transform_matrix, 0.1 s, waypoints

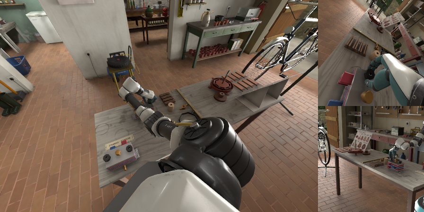R 469 -462 119, 0 -1 -100, -61 -80 1, 31, tips 13 23 124, 24 69 126, 7 69 126, -10 42 56, -22 41 51. Base. Head -50 49. Camera 44 -64 729, 42 -51 -75, -77 -64 0
matrix: 0.796 -0.606 0.002 0.469 -0.606 -0.796 -0.010 -0.462 0.008 0.007 -1.000 0.119; gripper: 0.031; thumb: 0.013 0.023 0.124; index: 0.024 0.069 0.126; middle: 0.007 0.069 0.126; ring: -0.010 0.042 0.056; little: -0.022 0.041 0.051
base: 0.000 0.000 0.000
head: -0.877 0.850

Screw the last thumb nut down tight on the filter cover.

matrix: 0.802 -0.597 -0.004 0.471 -0.597 -0.802 -0.014 -0.462 0.005 0.013 -1.000 0.119; gripper: 0.037; thumb: 0.015 0.019 0.124; index: 0.023 0.074 0.126; middle: 0.006 0.073 0.126; little: -0.021 0.041 0.051
base: -0.001 0.000 0.000
head: -0.866 0.852
